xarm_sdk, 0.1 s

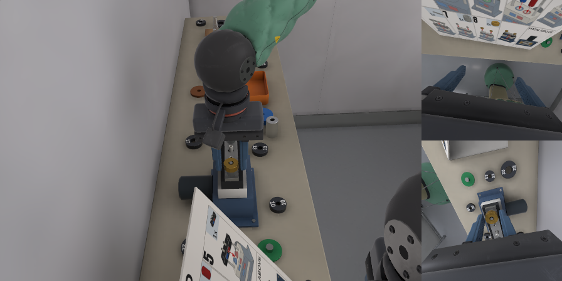R 743 -50 157, 0 0 -100, 99 13 0, 34. L 552 264 233, 0 0 -100, 0 -100 0, 110. Camera 666 402 633, 18 -72 -67, -98 -17 -8
right.set_servo_cartesian([743.0, -49.7, 157.5, -179.9, -0.1, 97.7])
right.set_gripper_position(260)
left.set_servo_cartesian([552.4, 264.2, 233.2, -180.0, 0.1, 0.1])
left.set_gripper_position(850)

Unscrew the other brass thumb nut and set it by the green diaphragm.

right.set_servo_cartesian([743.3, -50.5, 157.0, -179.8, -0.1, 97.9])
left.set_servo_cartesian([552.9, 263.7, 233.0, -179.9, 0.1, 0.1])
